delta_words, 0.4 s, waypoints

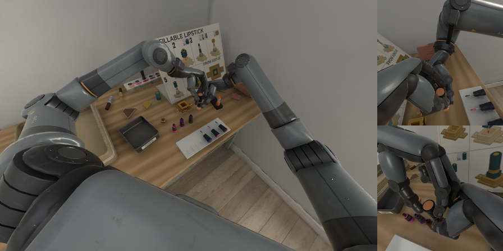R 51 398 411, -49 64 -60, -62 23 75, 6, tips 16 30 123, 25 59 124, 6 45 63, -14 43 56. L 50 346 408, 33 90 -29, -69 3 -72, 23, tips 17 -26 123, 25 -64 125, 6 -66 124, -13 -40 60. Base. Head 22 54. Camera 491, 0 81 59, 100 0 0

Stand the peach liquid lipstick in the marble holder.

R right 2 down 2 near 1 cw 31 tipright 1 close 6t502513497i499489496m500499501r500500500 L right 1 down 1 near 2 ccw 30 tipleft 1 open 6t500502500i501495500m500498500r500500506 B500500500 E500500
